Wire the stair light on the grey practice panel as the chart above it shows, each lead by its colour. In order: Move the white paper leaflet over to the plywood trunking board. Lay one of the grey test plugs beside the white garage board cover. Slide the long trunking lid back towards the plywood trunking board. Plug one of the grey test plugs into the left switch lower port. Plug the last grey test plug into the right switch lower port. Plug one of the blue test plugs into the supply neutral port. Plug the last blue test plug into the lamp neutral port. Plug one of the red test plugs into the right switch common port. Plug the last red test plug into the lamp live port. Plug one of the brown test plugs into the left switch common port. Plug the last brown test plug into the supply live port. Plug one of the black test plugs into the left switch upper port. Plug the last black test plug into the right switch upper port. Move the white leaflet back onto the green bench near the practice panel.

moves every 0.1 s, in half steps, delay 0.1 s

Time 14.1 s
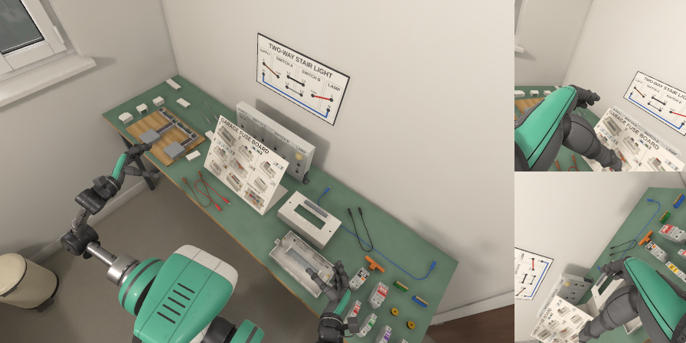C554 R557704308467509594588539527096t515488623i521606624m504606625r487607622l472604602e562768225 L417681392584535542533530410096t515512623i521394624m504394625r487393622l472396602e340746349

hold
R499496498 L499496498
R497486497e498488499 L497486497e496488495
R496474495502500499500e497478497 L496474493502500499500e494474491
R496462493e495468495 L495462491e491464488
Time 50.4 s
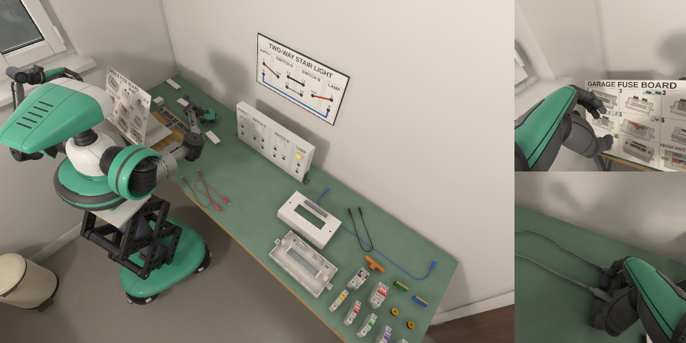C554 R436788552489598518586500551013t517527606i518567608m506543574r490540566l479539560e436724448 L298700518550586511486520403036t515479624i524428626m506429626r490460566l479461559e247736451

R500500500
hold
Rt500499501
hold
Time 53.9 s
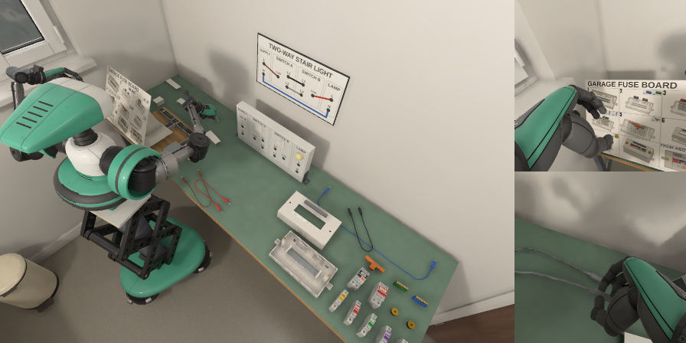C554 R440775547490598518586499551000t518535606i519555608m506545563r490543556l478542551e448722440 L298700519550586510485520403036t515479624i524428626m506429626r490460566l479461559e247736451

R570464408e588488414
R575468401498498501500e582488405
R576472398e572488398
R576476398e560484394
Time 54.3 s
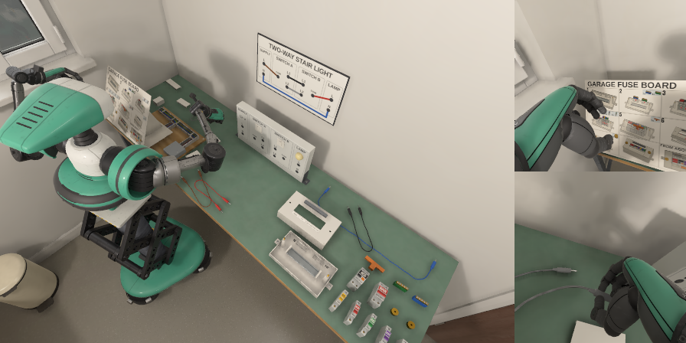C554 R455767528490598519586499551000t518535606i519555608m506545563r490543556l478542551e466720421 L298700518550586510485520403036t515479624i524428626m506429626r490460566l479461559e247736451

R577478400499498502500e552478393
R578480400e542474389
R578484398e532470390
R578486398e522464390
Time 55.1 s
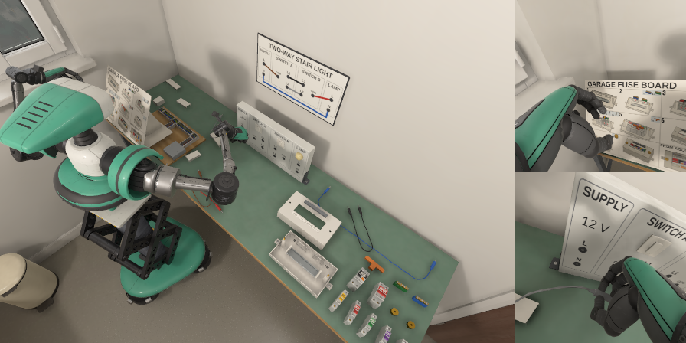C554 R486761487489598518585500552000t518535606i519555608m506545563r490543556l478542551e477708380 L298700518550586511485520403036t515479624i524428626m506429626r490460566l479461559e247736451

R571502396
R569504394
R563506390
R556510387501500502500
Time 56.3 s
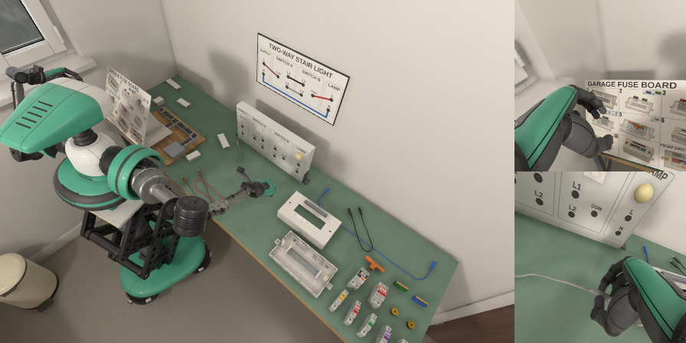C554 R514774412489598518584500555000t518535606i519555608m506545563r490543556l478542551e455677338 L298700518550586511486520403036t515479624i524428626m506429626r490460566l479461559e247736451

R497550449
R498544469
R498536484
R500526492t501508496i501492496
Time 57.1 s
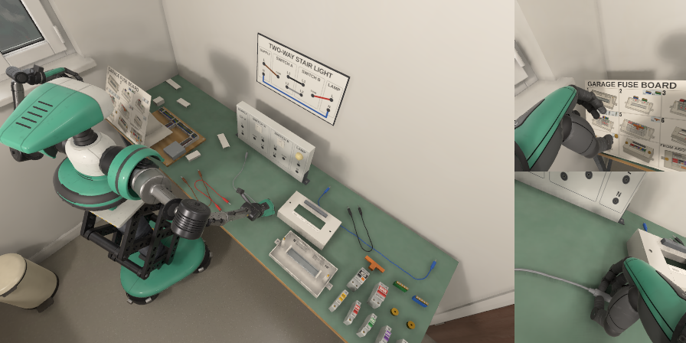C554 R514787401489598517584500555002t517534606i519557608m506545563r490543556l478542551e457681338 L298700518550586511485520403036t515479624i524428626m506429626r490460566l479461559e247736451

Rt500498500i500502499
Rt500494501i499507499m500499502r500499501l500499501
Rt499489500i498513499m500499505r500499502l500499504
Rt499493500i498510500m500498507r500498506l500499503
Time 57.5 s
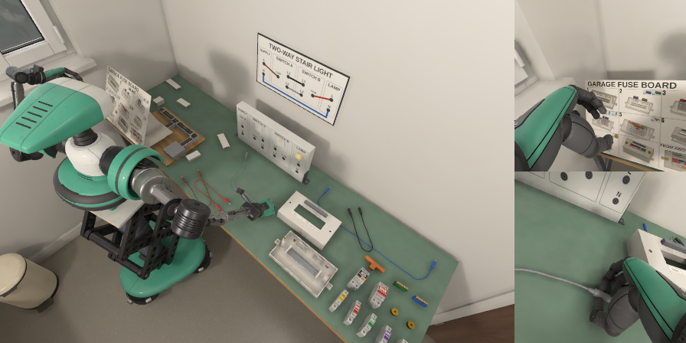C554 R514787401489598517584500555007t517530606i519560607m506545563r490543556l478541551e457681338 L298700518550586511485520403036t515479624i524428626m506429626r490460566l479461559e247736451

Rt500498500m500499507r500499504l501499506
R500498500m500500506l501499504
R500488500r500500502l501499504
R498474501
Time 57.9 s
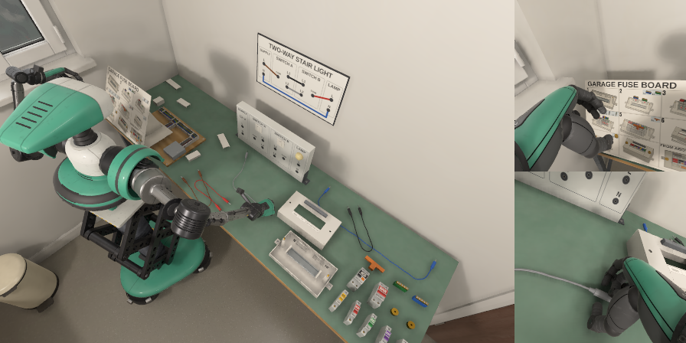C554 R514787401489598517584500555017t517524607i517570607m506543572r490541561l479540558e456681338 L298700518550586511486520403036t515479624i524428626m506429626r490460566l479461559e247736451

R500456500r500500502
R501442498r500500502
R503438495r500500502
R503446495r500500502
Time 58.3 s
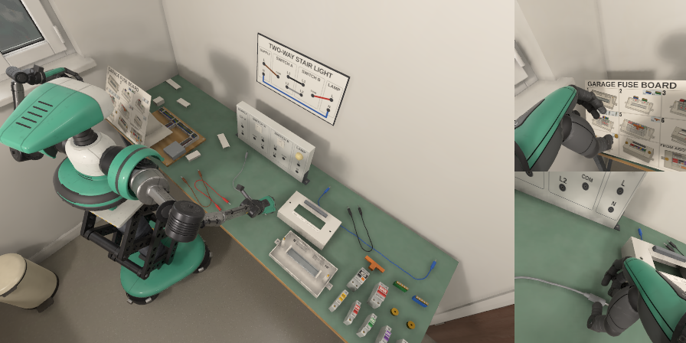C554 R514777401489598517584500555017t517524607i517570607m506544574r490541564l479539560e450677333 L298700518550586511486520403036t515479624i524428626m506429626r490460566l479461559e247736451

R501468498
R500488500
hold
hold
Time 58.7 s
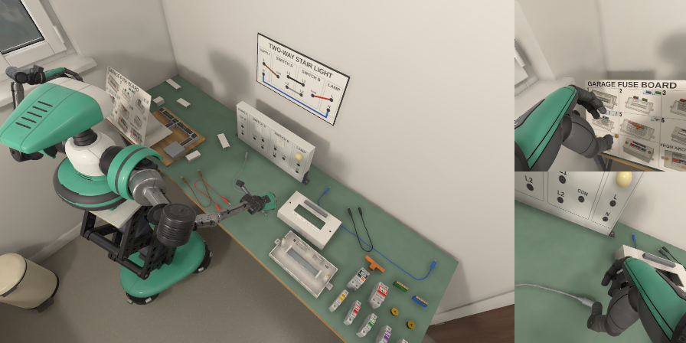C554 R514771400489598517584500555017t517524607i517570607m506544574r490541566l479539560e448677331 L298700518550586511486520403036t515479624i524428626m506429626r490460566l479461559e247736451

R491488519t499497500i499503500
R480476541t498491500i499508500
R468480565500502500500i499508500e516466527
R458492582501502502500e520494521
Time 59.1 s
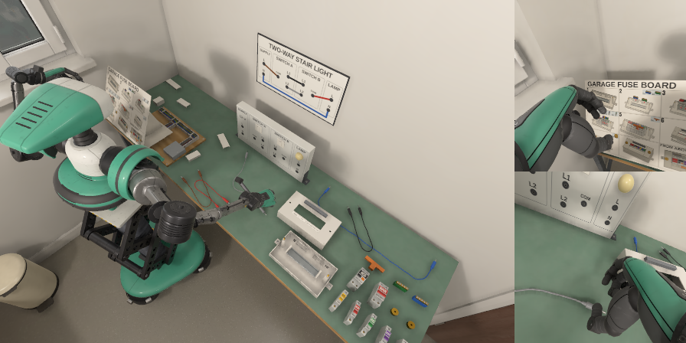C554 R513769404489598517584500555023t516521607i516573608m506544574r490541566l479539560e449673333 L298700518550586511486521403036t515479624i524428626m506429626r490460566l479461559e247736451

R450500597501504502500t500498500
R451502602502506501500
R452504604502508499500
R449506603502506499500
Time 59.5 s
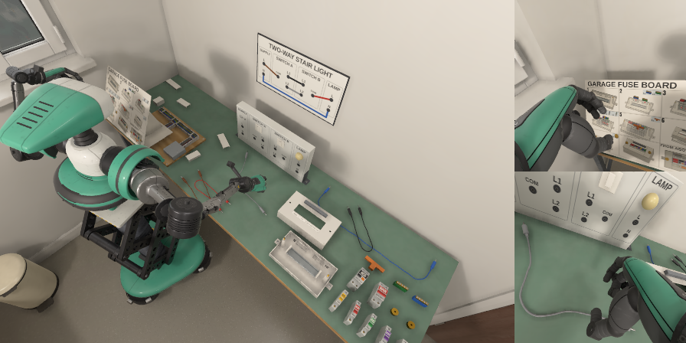C554 R501768427488598518586500552030t515516607i516579607m506544574r490541566l479539560e457681338 L298700518550586511485520403036t515479624i524428626m506429626r490460566l479461559e247736452

R448506605502506499500
R448506605501508502500
R448506605501508502500
R449508603502506499500
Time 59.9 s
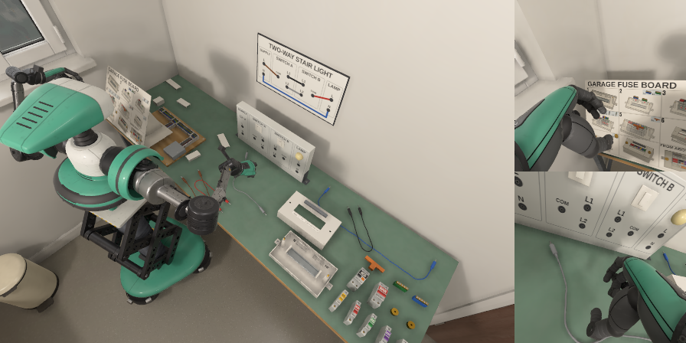C554 R492769446489597520588500548030t516516607i516579607m506544574r490541566l479539560e465689346 L298700518550586511486520403036t515479624i524428626m506429626r490460566l479461559e247736452

R449506603502506499500
R447506603500506500500
R448508605500506500500
R449508603502506499500e517550609
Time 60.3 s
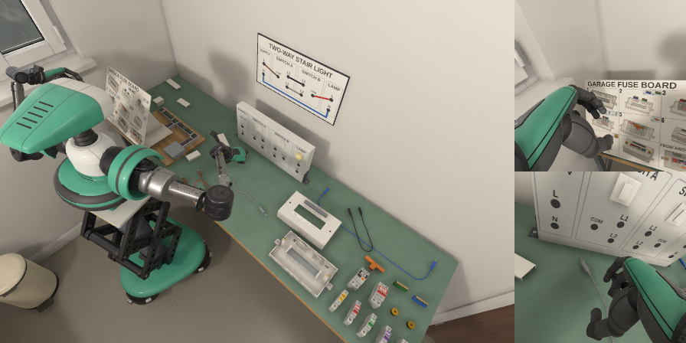C554 R479771472490597521590500543030t516516607i516579607m506544574r490541566l479539560e476705371 L298700518550586511486521403036t515479624i524428626m506429626r490460566l479461559e247736452

R452510596502506499500
R457510586
R466514565500502500500
R477514544
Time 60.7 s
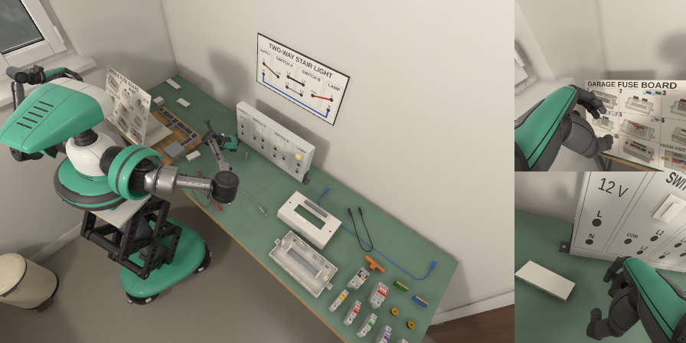C554 R469773491490597522592500540030t516516607i516579607m506544574r490541566l479539560e476714391 L298700519550586511486520403036t515479624i524428626m506429626r490460566l479461559e247736452

R487510522
R498504507
hold
hold
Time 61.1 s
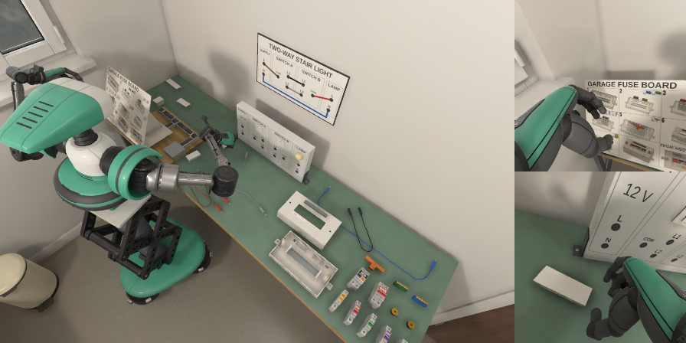C554 R467775496490597522592500539030t516516607i516579607m506544574r490541566l479539560e475715394 L298700518550586511485520403036t515479624i524428626m506429626r490460566l479461559e247736452

R495510514
R491520529
R491532534502500499500
R493540527
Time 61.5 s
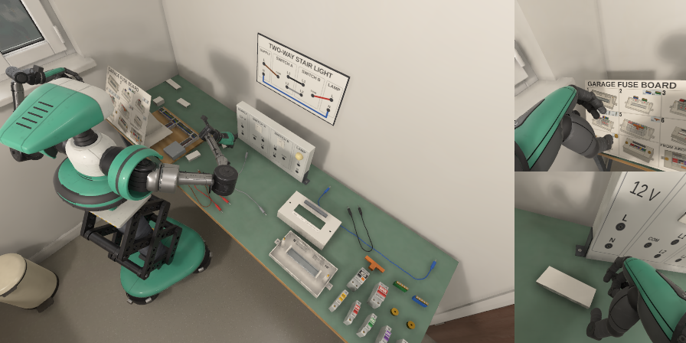C554 R466778500490597522592500539030t516516607i516579607m506544574r490541566l479539560e474718399 L298700518550586511486520403036t515479624i524428626m506429626r490460566l479461559e247736451

R496540516e493512519
R500534506
R501522502
R498516499
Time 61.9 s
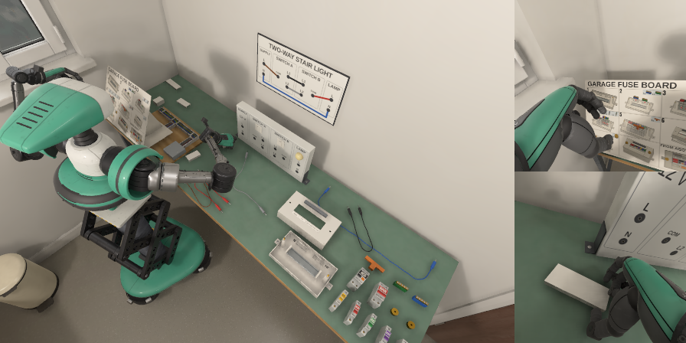C554 R465786503491597523592500539030t516516607i516579607m506544574r490541566l479539560e472720402 L298700518550586511486520403036t515479624i524428626m506429626r490460566l479461559e247736452

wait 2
R502504499
hold
Rt500502500i500497500
R502500499
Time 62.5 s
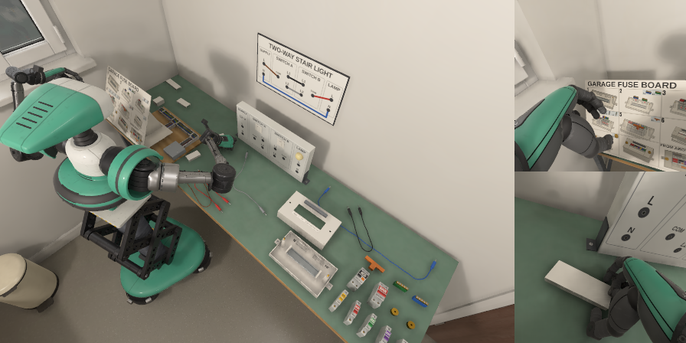C554 R465787503490597523592500539030t516516607i516578607m506544574r490541566l479539560e472721402 L298700518550586511486521403036t515479624i524428626m506429626r490460566l479461559e247736451

R502498499t501505499i501495499m500500497r500500498l500500498
R502496499t501507498i501494498r500500497l501500497
R500496500t501507499i501494499m500500497
Rt500505499m500500497r500500497l501500497
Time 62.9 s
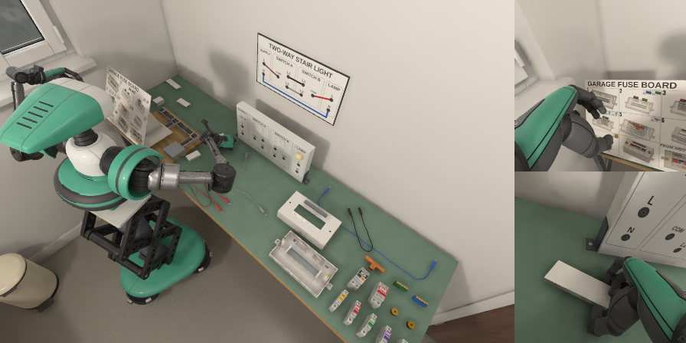C554 R465787502491597523592500539022t516521606i517573606m506544571r490541564l479539558e472721402 L298700519550586511486520403036t515479624i524428626m506429626r490460566l479461559e247736451

R498498501t500504500i500496500m500500497r500500497
R493498504500496500500t500504499m500500497l500500498
R484500511500492500500t501505499i501494499m500500497r500500497l500500498
R477500515500488500500t501506499m500500497l500500498
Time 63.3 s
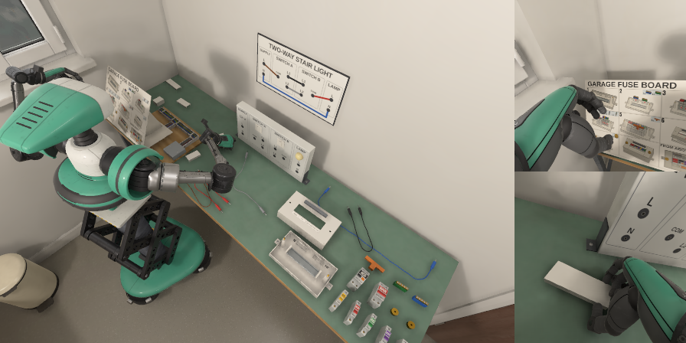C554 R464787503490597523591500541020t516523606i517572607m506544567r491540560l479539555e472721403 L298700518550586511486520403036t515479624i524428626m506429626r490460566l479461559e247736452

R473500516500484500500i501494498m500500497r499501497l500501498
R469498517500480500500
R466498520500480500500m500501498l500501499
R468500519500482500500
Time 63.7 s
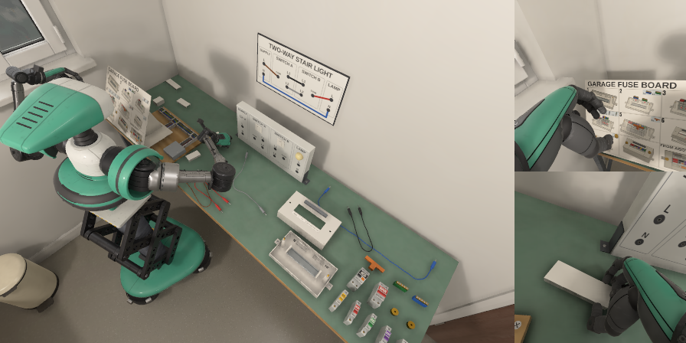C554 R458787507488597521585500552020t517523607i517571607m506544564r490541557l479540552e471722405 L298700518550586511486520403036t515479624i524428626m506429626r490460566l479461559e247736452

R473500516500484500500r500501499l500501499
R478500512500486500500
R484500509500490500500
R490500503
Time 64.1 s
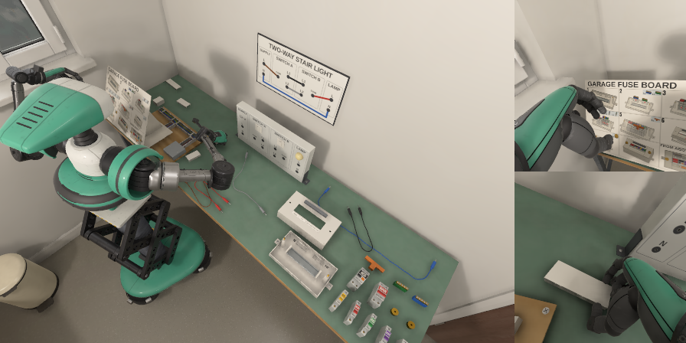C554 R453787510486597519580500560020t517523607i517571607m506545563r490542556l478541551e471722407 L298700518550586511486520403036t515479624i524428626m506429626r490460566l479461559e247736452

hold
hold
hold
Rt500503499i500497499
Rt501500500i500499500
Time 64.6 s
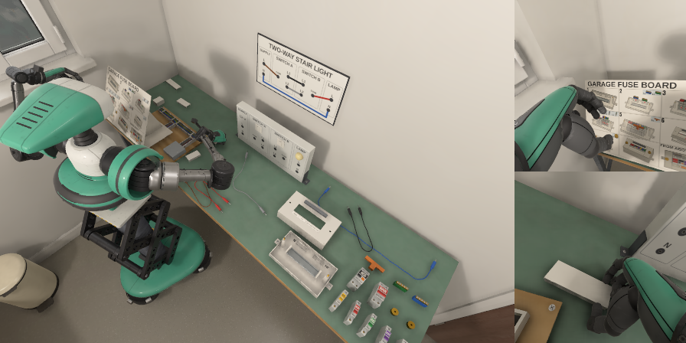C554 R452787510485597519578500562020t517523607i517571607m506545563r490542556l478541551e470722407 L298700518550586511486520403036t515479624i524428626m506429626r490460566l479461559e247736452

Rt500499500i500501500
Rt500498500i500502500
Rt499498500i500502500
Rt499497500i500503500
Rt499495501i499505500m500499504r500500503l500500502
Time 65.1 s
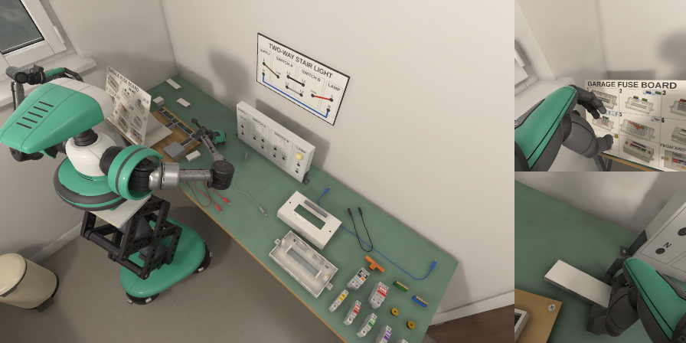C554 R452787510485597519578500562023t517521607i517573607m506545563r490542556l478541551e470722407 L298700518550586511486520403036t515479624i524428626m506429626r490460566l479461559e247736452

Rt499496500m500498507r500499504l500499503
Rm500498507r500497504l501497504
Rt500499500m500500506r500499505l501499505
R500490500m500501504r500500504l501500504e502490501
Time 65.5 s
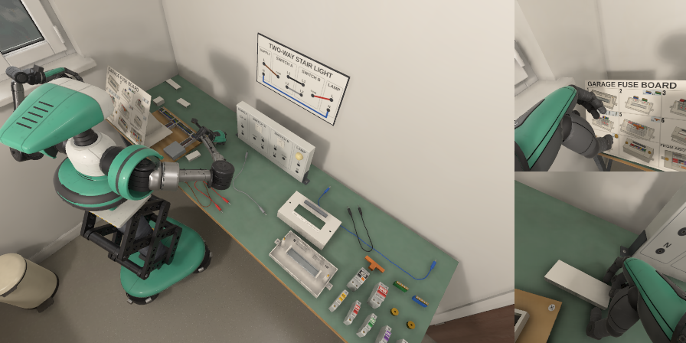C554 R452787510485597519579500562029t516516607i516578607m506543570r490540561l478539555e470722407 L298700518550586511486520403036t515479624i524428626m506429626r490460566l479461559e247736452

R500478500m500501503r500501503e506484500
R503464497r500500502l500500502
R509458489r500500502
R514458482
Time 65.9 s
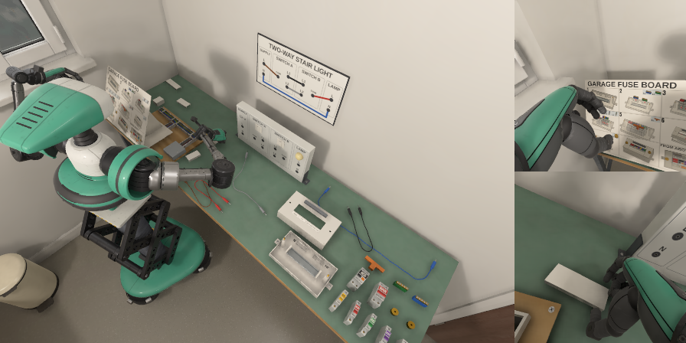C554 R452783510485597519579500562030t516516607i516578607m506544574r490541565l479539559e471720407 L298700518550586511486520403036t515479624i524428626m506429626r490460566l479461559e247736451

R520468474
R517480479
R508490490
hold
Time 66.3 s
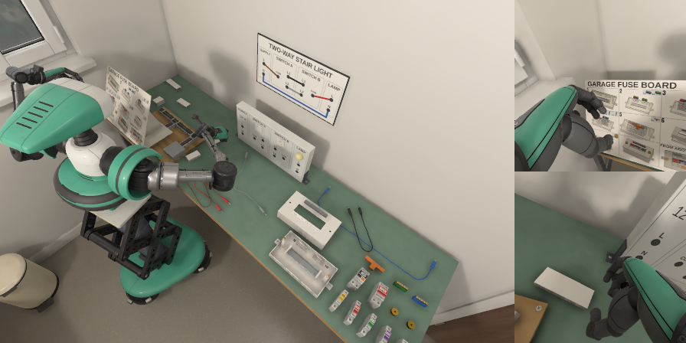C554 R456776505485597520579499562030t516516607i516578607m506544574r490540566l478539559e474716401 L298700518550586511485520403036t515479624i524428626m506429626r490460566l479461559e247736452

hold
hold
R517498485502508501500t501505499i501495500
R535496470503516503500t501510499i501489500
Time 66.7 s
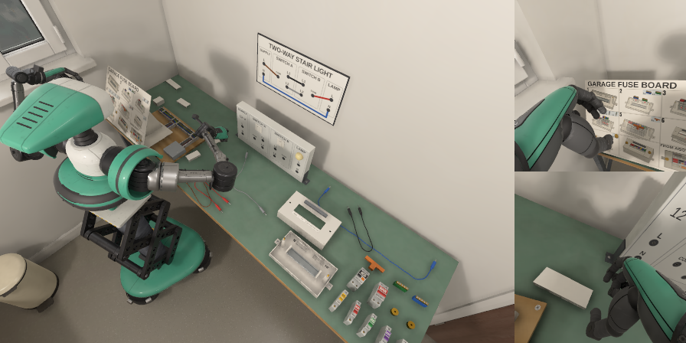C554 R456776505485597520579500562030t516516607i516578607m506544574r490540566l478539559e474716400 L298700519550586511486520403036t515479624i524428626m506429626r490460566l479461559e247736452

R549494458505526505500t500502500i500498500
R553492452507534504500t500503499i500497499m500500498r500500498l500500498
R559492449509540504500t500501500i500496500m500500501r500499500l501500500
R557492449510542506500i500495501m500500501r500500501e504486460
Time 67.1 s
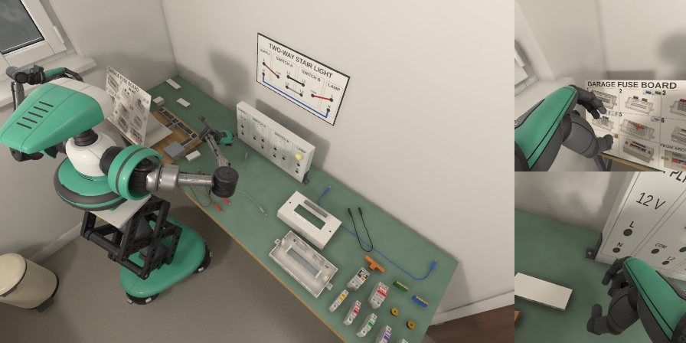C554 R465774497487596526588500547022t516521607i517572607m506544573r490541565l478539559e475715392 L298700518550586511485520403036t515479624i524428626m506429626r490460566l479461559e247736452

R557494451509544504500t500503500l500500501e505482464
R557492451509544504500t500500499i500499500
R557494449509544502500t500502499i500497498m500500499r500500499l500500499
R557494449511542501500t500501500i500500499m499500500r500499500l501500500
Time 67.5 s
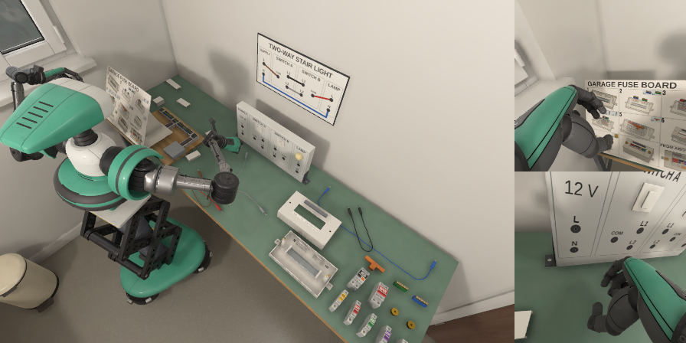C554 R478773487494593536599500517016t517524606i517567608m506544574r490540566l479539560e476712384 L298700518550586511486520403036t515479624i524428626m506429626r490460566l479461559e247736452

R555498452510538499500t500500501i500499500r500499500
R550506455506532500500t500502500i500497500m500500499r500500499l500500499
R537516467504520499500t501501500i500499500m501500500r500501500l500500501
R524524481502510499500t501501500i500501500m500500501l500500501
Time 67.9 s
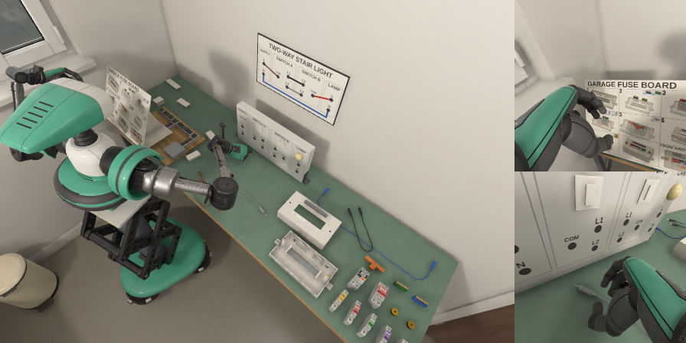C554 R491773476506590543599500486013t517526606i518565607m506543573r490540565l479539559e476710376 L298700518550586511486520403036t515479624i524428626m506429626r490460566l479461559e247736452

R511518493m500500501l500500501
R501506498500502500500
hold
hold
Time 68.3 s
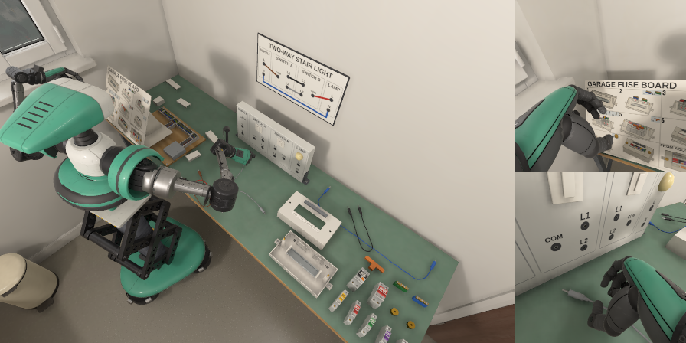C554 R493776474507590544599500483013t517527606i517567607m506543574r490540566l479539560e476710376 L298700518550586511486520403036t515479624i524428626m506429626r490460566l479461559e247736452

R503510518
R505520534
R507530540
R506536538499498498500
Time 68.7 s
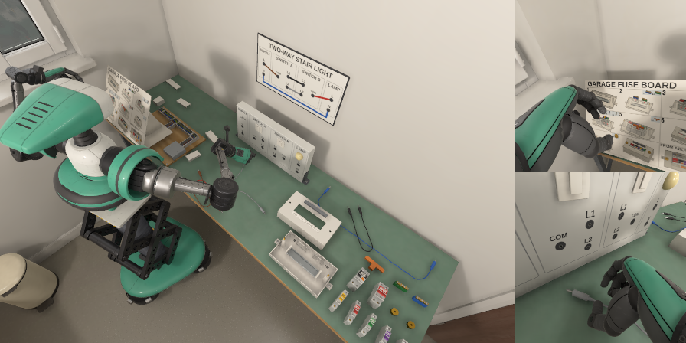C554 R493779479507590544599500484013t517526606i517567607m506543574r490540566l479539560e476714381 L298700518550586511486520403036t515479624i524428626m506429626r490460566l479461559e247736452

R505538526
R502532514500500500500
R502524506
R501516502e500500508
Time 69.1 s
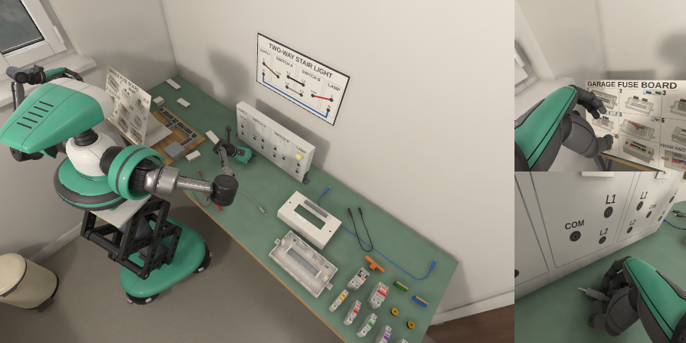C554 R494786484507590543599500484013t517526606i517567607m506543574r490540566l479539560e475717386 L298700519550586511486520403036t515479624i524428626m506429626r490460566l479461559e247736452

R502508499
hold
hold
R500502500t500503501i500498501
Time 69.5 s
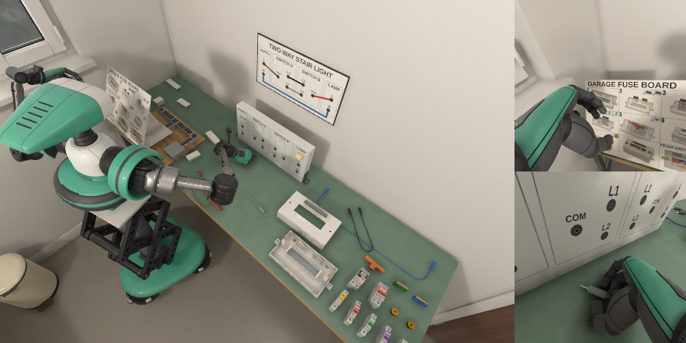C554 R494788484507590543599500484013t518527606i518567607m506543574r490540566l479539560e475717387 L298700518550586511486521403036t515479624i524428626m506429626r490460566l479461559e247736452

Rt500505501i500496501
hold
Ri501495500
Rt500502500i501495500
